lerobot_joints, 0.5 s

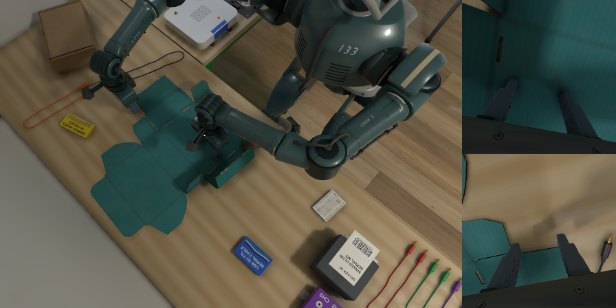R joints 94 47 -97 66 -87 88 -160, 566 -365 817, 0 -2 -100, 0 -100 2, 50. L joints 91 -2 -96 75 -93 83 -104, 473 -85 796, 11 0 -99, 0 -100 0, 59. Torso joints 247. Base. Camera 683 259 1725, -24 -28 -93, -73 69 -2
{"right_j1.pos": 93.9, "right_j2.pos": 46.6, "right_j3.pos": -96.7, "right_j4.pos": 66.1, "right_j5.pos": -87.1, "right_j6.pos": 88.0, "right_j7.pos": -160.5, "right_grip.pos": 45, "left_j1.pos": 91.3, "left_j2.pos": -1.7, "left_j3.pos": -95.7, "left_j4.pos": 74.5, "left_j5.pos": -93.4, "left_j6.pos": 83.3, "left_j7.pos": -103.5, "left_grip.pos": 54, "t1.pos": 247.3, "forward.pos": 0.0, "left.pos": 0.0, "turn_left.pos": 0.0}

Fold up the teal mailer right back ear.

{"right_j1.pos": 90.8, "right_j2.pos": 42.5, "right_j3.pos": -96.9, "right_j4.pos": 59.7, "right_j5.pos": -87.8, "right_j6.pos": 85.1, "right_j7.pos": -162.6, "right_grip.pos": 45, "left_j1.pos": 90.2, "left_j2.pos": -1.9, "left_j3.pos": -96.5, "left_j4.pos": 74.1, "left_j5.pos": -93.9, "left_j6.pos": 82.5, "left_j7.pos": -103.5, "left_grip.pos": 54, "t1.pos": 246.5, "forward.pos": 0.0, "left.pos": 0.0, "turn_left.pos": 0.0}
